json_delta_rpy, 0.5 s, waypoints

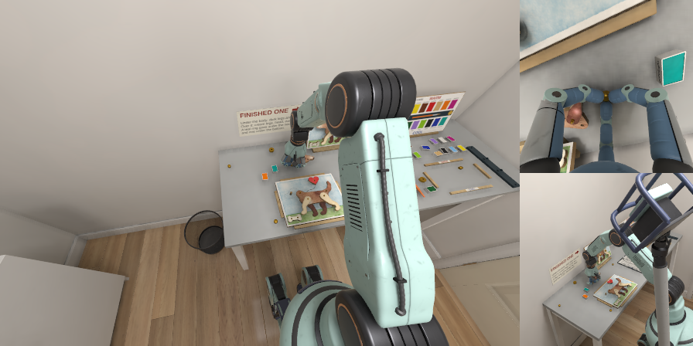R 525 -60 6, 0 0 -100, 79 62 0, 9, tips 0 -13 133, 11 6 133, -11 6 133. Base. Camera 46 195 665, 57 -12 -81, -21 -98 0

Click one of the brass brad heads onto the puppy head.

{"arm": {"position": {"x": 0.3, "y": -0.5, "z": 31.2}, "rotation": {"roll": 0.0, "pitch": 0.0, "yaw": 0.3}, "grip": 0.00, "thumb": {"thumb_x": 0.0, "thumb_y": 2.2, "thumb_z": -1.4}, "index": {"index_x": -3.1, "index_y": -1.9, "index_z": -2.4}, "middle": {"middle_x": 3.1, "middle_y": -1.9, "middle_z": -2.4}}, "base": {"forward": -0.1, "left": -0.1, "turn_left": 0.0}}
